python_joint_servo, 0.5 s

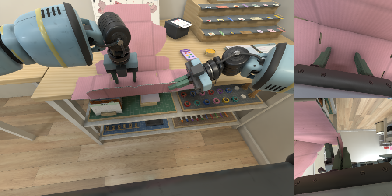R joints 122 59 -98 106 -31 44 -89, 508 -132 844, -1 90 -43, -98 -9 -17, 2. L joints 133 16 -97 85 -92 82 -111, 588 42 817, 17 0 -99, 0 -100 0, 65. Torso joints 268. Base. Camera 228 -8 1159, 59 -7 -80, -11 -99 0
right.servo_j([2.134, 1.031, -1.711, 1.848, -0.540, 0.763, -1.546])
right.gripper.move(0.002)
left.servo_j([2.317, 0.281, -1.691, 1.487, -1.602, 1.438, -1.933])
left.gripper.move(0.065)
torso.move(0.268)
base.move(0.000, 0.000, 0.000)

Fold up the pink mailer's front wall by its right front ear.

right.servo_j([2.209, 1.018, -1.794, 1.844, -0.522, 0.721, -1.175])
right.gripper.move(0.001)
left.servo_j([2.315, 0.279, -1.695, 1.485, -1.605, 1.440, -1.932])
